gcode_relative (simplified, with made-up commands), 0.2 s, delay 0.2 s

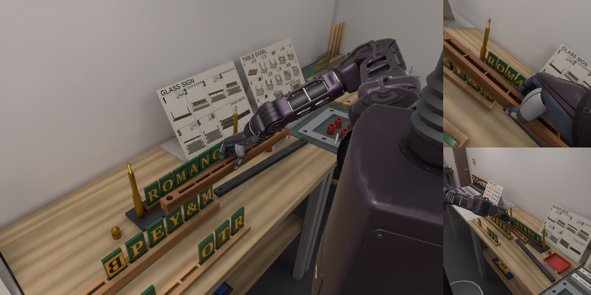R 393 -387 175, 6 20 -98, 97 -25 1, 23, tips 15 21 104, 17 58 105, 4 56 106, -11 54 102, -23 53 91. Base. Camera 143 265 729, 32 -75 -58, -92 -38 -1

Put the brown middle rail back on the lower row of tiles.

G91 G1 X39.4 Y-12.2 Z23.4 A0.0 B0.0 C0.4 S7.6
M100 (thumb) -2.0 0.3 0.0
